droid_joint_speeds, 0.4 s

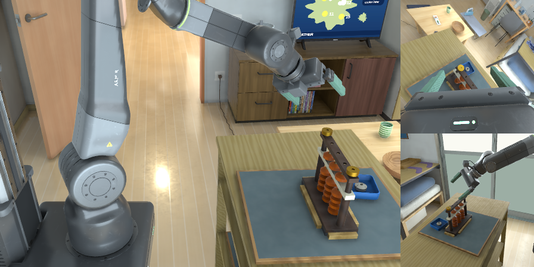R joints -29 18 97 -1 17 143, 582 210 1119, 66 35 -67, 73 -50 45, 110. Torso joints 458. Base. Camera 285 -685 1534, 1 86 -51, 100 -1 0

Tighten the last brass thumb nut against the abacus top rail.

done
